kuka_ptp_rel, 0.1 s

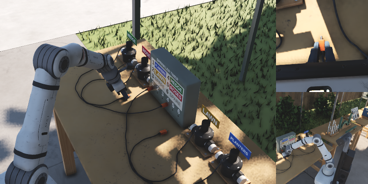R joints -20 28 100 -28 36 63, 647 154 867, 39 -15 -91, -37 -93 0, 13. Torso joints 365. Camera -188 -801 1905, 54 56 -63, 72 -69 0

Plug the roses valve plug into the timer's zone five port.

PTP_REL {A1 0.50, A2 -0.93, A3 -0.23, A4 1.05, A5 0.70, A6 -2.08}
GRIP(0.0)
